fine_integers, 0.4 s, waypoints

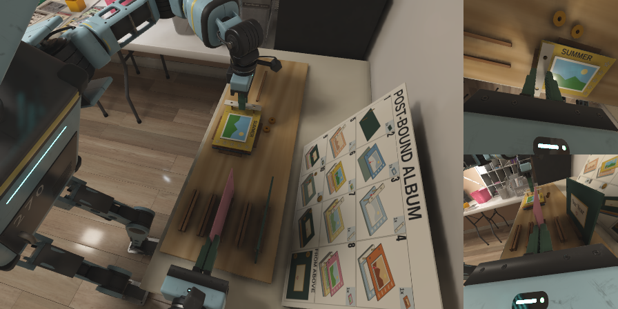R 498 -34 902, 5 98 -17, 100 -5 0, 2. L 480 392 888, -1 1 -100, -4 -100 -1, 19. Camera 589 -180 1436, -15 56 -81, 98 21 -4
49787,-3404,90187,-13808,-13078,-11588,168,48044,39224,88751,-31342,632,206,1888

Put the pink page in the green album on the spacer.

49773,-3425,90178,-13887,-12992,-11553,47,48040,39280,88002,-31347,785,216,0
